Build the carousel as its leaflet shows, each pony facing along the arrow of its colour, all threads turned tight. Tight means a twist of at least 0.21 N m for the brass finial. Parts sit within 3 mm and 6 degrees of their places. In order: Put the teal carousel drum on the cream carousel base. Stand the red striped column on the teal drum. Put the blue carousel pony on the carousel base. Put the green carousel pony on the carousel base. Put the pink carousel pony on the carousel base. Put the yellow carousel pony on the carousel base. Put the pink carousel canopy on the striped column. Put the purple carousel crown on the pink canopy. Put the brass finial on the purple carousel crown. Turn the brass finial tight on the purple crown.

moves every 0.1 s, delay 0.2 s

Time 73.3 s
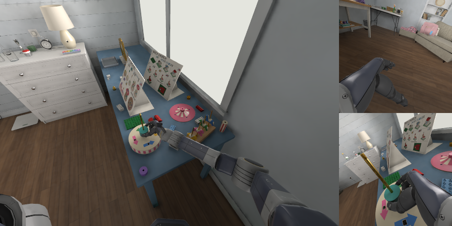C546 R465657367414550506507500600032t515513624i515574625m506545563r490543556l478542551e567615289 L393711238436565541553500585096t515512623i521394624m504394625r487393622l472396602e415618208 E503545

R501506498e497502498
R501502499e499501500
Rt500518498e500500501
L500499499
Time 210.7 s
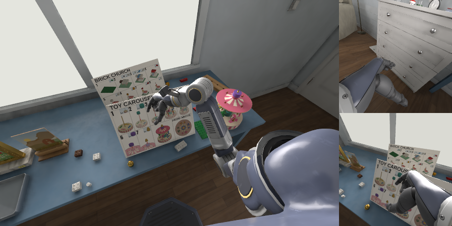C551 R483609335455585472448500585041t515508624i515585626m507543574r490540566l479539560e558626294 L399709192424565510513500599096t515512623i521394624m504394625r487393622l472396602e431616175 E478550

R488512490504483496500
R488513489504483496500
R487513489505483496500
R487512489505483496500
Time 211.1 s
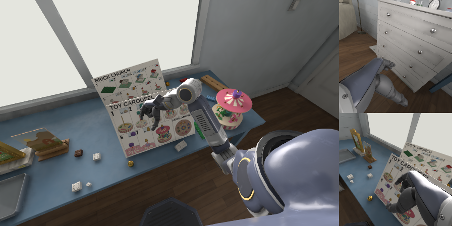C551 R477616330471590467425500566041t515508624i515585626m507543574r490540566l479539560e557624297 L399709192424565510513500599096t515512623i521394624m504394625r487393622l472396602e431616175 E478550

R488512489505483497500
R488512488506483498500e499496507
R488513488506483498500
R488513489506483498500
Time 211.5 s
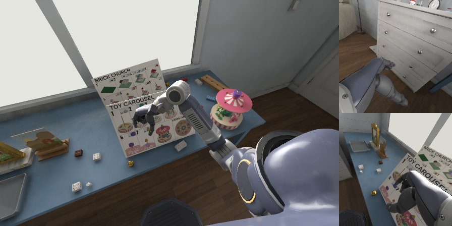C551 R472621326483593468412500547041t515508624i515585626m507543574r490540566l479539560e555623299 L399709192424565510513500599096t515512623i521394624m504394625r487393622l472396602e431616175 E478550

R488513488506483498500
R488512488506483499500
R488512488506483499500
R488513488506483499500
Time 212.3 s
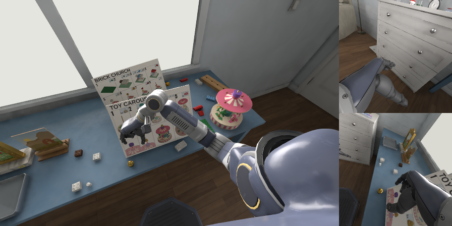C551 R462633317501598482400500497041t515508624i515585626m507543574r490540566l479539560e551620305 L399709192424565510513500599096t515512623i521394624m504394625r487393622l472396602e431616175 E478550

R489514488506483502500
R489516488506483502500
R490520488506483502500
R490525489505484502500
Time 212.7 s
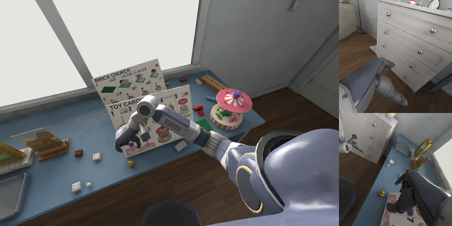C551 R457639312503600491404500471041t515508624i515585626m507543574r490540566l479539560e547619307 L399709192424565510513500599096t515512623i521394624m504394625r487393622l472396602e431616175 E478550

R492529491504487502500
R495530493503491502500e500504494
R498524496502495502500e502504495
R500516498e502503496
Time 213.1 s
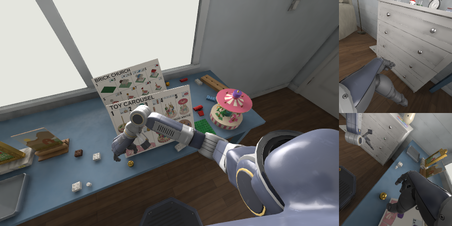C551 R452653308501600499414500449041t515508624i515585626m507543574r490540566l479539560e544620305 L399709192424565510513500599096t515512623i521394624m504394625r487393622l472396602e432616175 E478550

R501508499
hold
hold
hold
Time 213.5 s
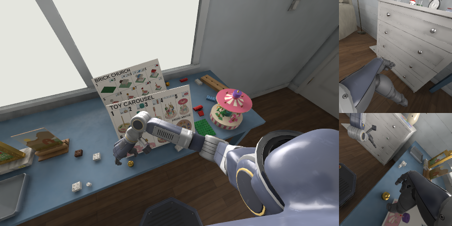C551 R452657308500600500414500448041t515508624i515585626m507543574r490540566l479539560e545621304 L399709192424565510513500599096t515512623i521394624m504394625r487393622l472396602e431616175 E478550

hold
R501509499t500504500i500497500
R500520499t500505500i500496500
R500526499
R500526498t500504500i500496500
R500521499t500503500i500495500
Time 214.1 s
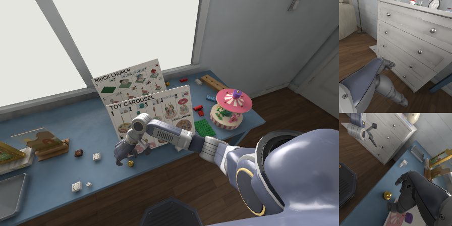C551 R451663308500600500414500448036t515512624i515582626m507543574r490540566l479539560e545622302 L399709192424565510513500599096t515512623i521394624m504394625r487393622l472396602e431616175 E478550

R501515499t500503500i500495500
R501508499t500504500i500495500
Rt500504500i500494500
Rt500504500i500494500
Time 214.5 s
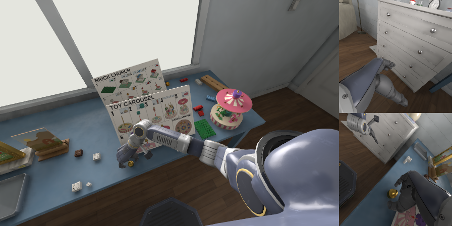C551 R451671308500600499414500448029t515516624i515577626m507543574r490540566l479539560e545624300 L399709192424565510513500599096t515512623i521394624m504394625r487393622l472396602e431616175 E478550

Rt500504500i500494500
Rt500504500i500493500
Rt500504500i500493500
Rt499504500i500493500
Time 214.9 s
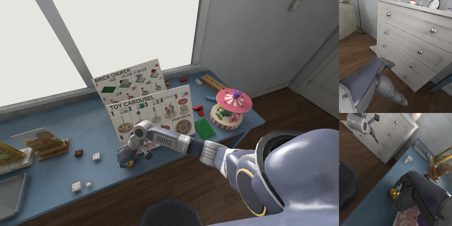C551 R451672308500600500414500448022t515520624i515570626m507543574r490540566l479539560e545624300 L399709192424565510513500599096t515512623i521394624m504394625r487393622l472396602e431616175 E478550

Rt500505500i501493500
Rt500505500i500499499
R501500500t501505499i501493498r500500499
Rt501510497i502488496m500500497r500500497l501501498
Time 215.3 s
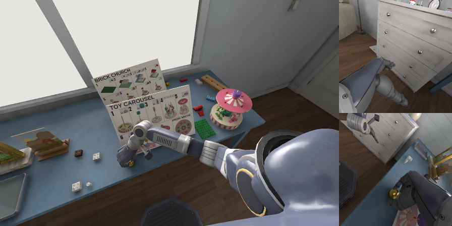C551 R451672308500600500414500448015t515523625i515563626m507543574r490540566l479539560e545624300 L399709192424565510513500599096t515512623i521394624m504394625r487393622l472396602e431616175 E478550

Rt501514496i503483494
Ri502484495m500500497r500500497l501500497
Rt501515496m500500497r500500497l500500497
R501497499m500500497r500500497
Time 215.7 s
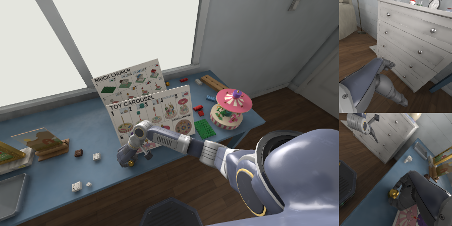C551 R451672308500600500414500448013t515524624i516562625m507543572r490540564l479540558e545624300 L399709192424565510513500599096t515512623i521394624m504394625r487393622l472396602e431616175 E478550

R501489499m500500497r500500497l500500498
R502479501500501500500t501515497m500500497r500500497l500501498
R508469504500504500500
R516463508500507500500m500500497r500501497l500501498
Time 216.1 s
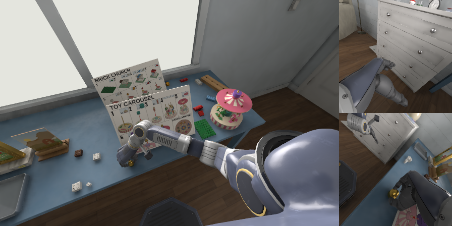C551 R451669308500600500414500448013t515525624i515562626m507544568r490540560l479540555e545623301 L399709192424565510513500599096t515512623i521394624m504394625r487393622l472396602e431616175 E478550

R527464513500510500500
R535467518500514500500e524504491
R541472521500517500500m500501498r499501499l500501498e525505486
R543477522500517500500e523507481
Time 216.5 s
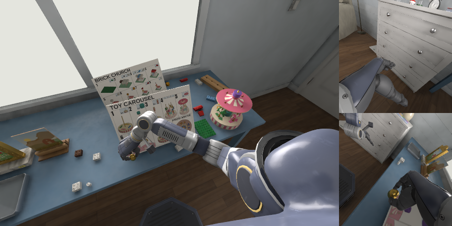C551 R460654312500600500409500459013t515525624i515562626m507544565r490541557l478541552e553624298 L399709192424565510513500599096t515512623i521394624m504394625r487393622l472396602e432616175 E478550

R544481523499518500500e519507479
R545483523499518499500r500502499e516506480
R545484523500518499500e513505482
R544485524500518500500e511504484
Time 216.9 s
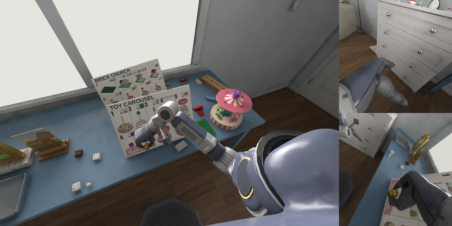C551 R478644323499600500401499486014t515525624i515562626m507545563r490542556l478542551e561627289 L399709192424565510513500599096t515512623i521394624m504394625r487393622l472396602e431616175 E478550

R544485524500518500500e510502488
R545484523500519499500e510500492
R545484523500519499500
R544484523500518500500
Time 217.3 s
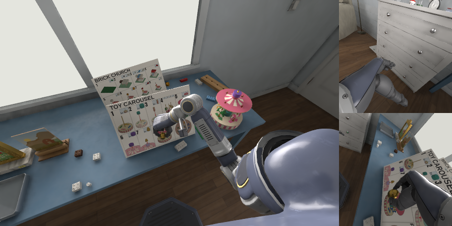C551 R497638333499600500401499513014t515525624i515562626m507545563r490543556l478542550e565629283 L399709192424565510513500599096t515512623i521394624m504394625r487393622l472396602e431616175 E478550

R544484523500518500500
R544484523500518500500
R544484524500518500500
R544484524500518500500
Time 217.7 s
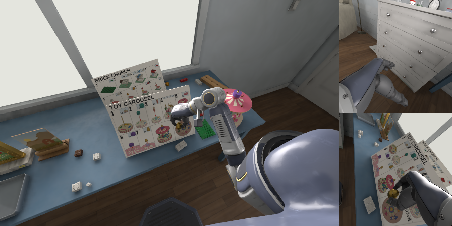C551 R514632342498600500407499537014t515525624i515562626m507545563r490543556l478542550e568628282 L399709192424565510513500599096t515512623i521394624m504394625r487393622l472396602e431616175 E478550

R544484523500518500500e517491507
R544484523500518500500
R544483523500518499500
R543484523500519499500
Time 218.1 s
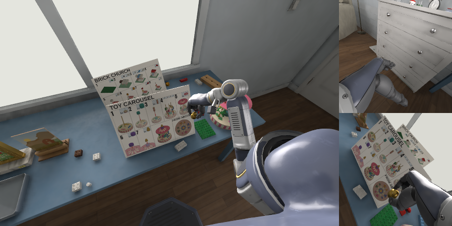C551 R536624354498600500423498564014t515525624i515562626m507545563r490543556l478542550e576624286 L399709192424565510513500599096t515512623i521394624m504394625r487393622l472396602e431616175 E478550

R544484523501519500500
R544484523501518500500
R544483522501518500500
R543484522500518500500e516484510
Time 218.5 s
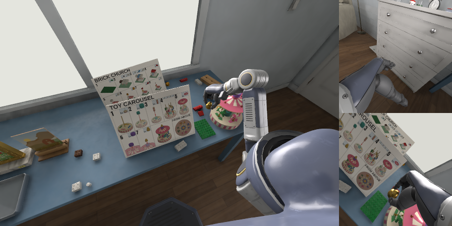C551 R555617365498600501444498583014t515525624i515562626m507545563r490543556l478542550e582618290 L399709192424564510513500599096t515512623i521394624m504394625r487393622l472396602e431616175 E478550

R543484523500518500500e516482510
R544485523501519499500e514482511
R543487522501519499500
R541490521501518500500
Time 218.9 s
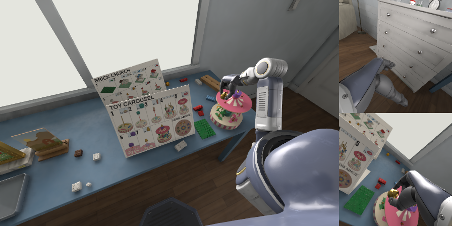C551 R574611375498600501468498595014t515525624i515562626m507545563r490543556l478542550e588611295 L398709192424564510513500599096t515512623i521394624m504394625r487393622l472396602e431616175 E478550

R535495519501515500500
R529501515500512499500
R518506509500508499500
R508508503
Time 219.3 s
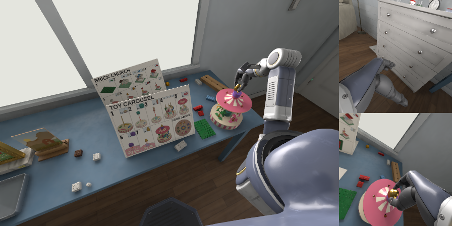C551 R591608384498600502493498600014t515525624i515562626m507545563r490543556l478542550e591606299 L398709192424564510513500599096t515512623i521394624m504394625r487393622l472396602e431616175 E478550

R502506500501501500500
hold
hold
R499498498500500499500
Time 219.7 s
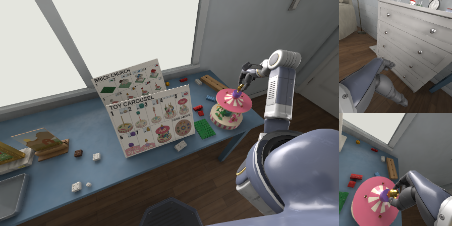C551 R595611386499600503498497600014t515525624i515562626m507545563r490543556l478542550e590606298 L398709192424564510513500599096t515512623i521394624m504394625r487393622l472396602e431616175 E478550

hold
hold
R500499499
hold
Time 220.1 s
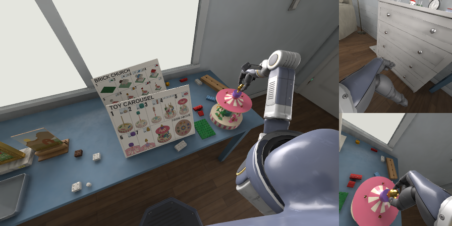C551 R595611386499600503498497600014t515525624i515562626m507545563r490543556l478542550e590607298 L398709192424564510513500599096t515512623i521394624m504394625r487393622l472396602e431616175 E478550

R499499499
R498499499
R497499499499500500500
hold
R498500499499500500500
R499503499
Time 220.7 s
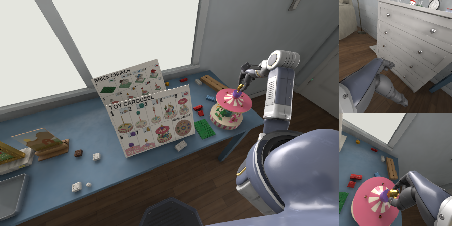C551 R594611386499600502498498600014t515525624i515562626m507545563r490543556l478542550e590606299 L398709192424564510513500599096t515512623i521394624m504394625r487393622l472396602e431616175 E478550

R499506499
R500507499
R500504499
hold
